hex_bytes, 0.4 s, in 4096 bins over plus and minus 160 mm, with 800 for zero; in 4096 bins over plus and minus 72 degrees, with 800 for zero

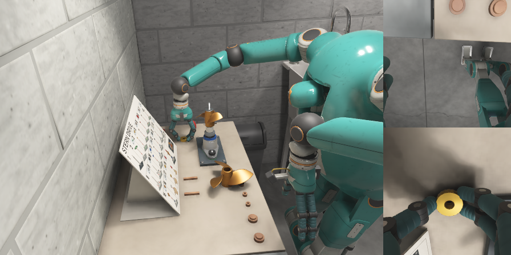R -71 636 1092, -1 100 0, 100 1 7, 23, tips 0 -19 145, 12 20 146, -12 21 146. L 231 546 547, 0 100 0, -5 0 100, 126, tips 0 75 145, 12 -74 147, -12 -74 147. Base. Camera 1453, -3 47 88, 100 5 0

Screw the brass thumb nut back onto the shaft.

8017FD6F6800800800F00800800800800800800800800800800800800800800800000800800800800800800800800800800800800
